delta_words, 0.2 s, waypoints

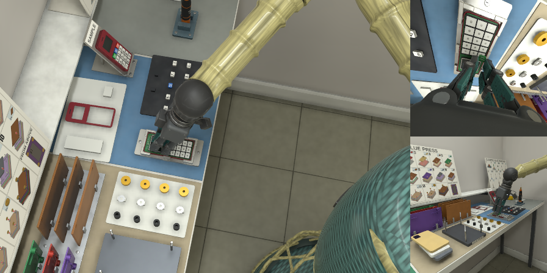R -38 1394 610, -32 94 -8, -17 -14 -98, 13. Base. Camera 2245, 5 91 41, 100 -5 0

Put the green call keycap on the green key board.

R left 1 down 4 tipaway 0 close 6 B500500500
